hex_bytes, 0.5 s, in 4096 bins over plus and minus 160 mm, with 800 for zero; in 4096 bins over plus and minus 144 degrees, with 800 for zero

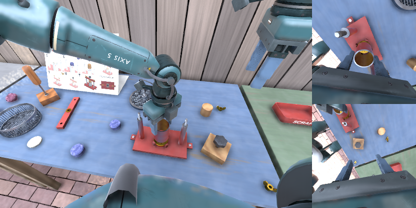R 235 172 275, 1 100 0, 33 0 95, 68. L 19 371 268, 0 100 -1, 76 1 65, 56. Base. Camera 1328, 0 71 71, 100 0 0

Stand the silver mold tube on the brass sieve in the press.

80080080080080080060C7FC7F98918008008008C7800800800
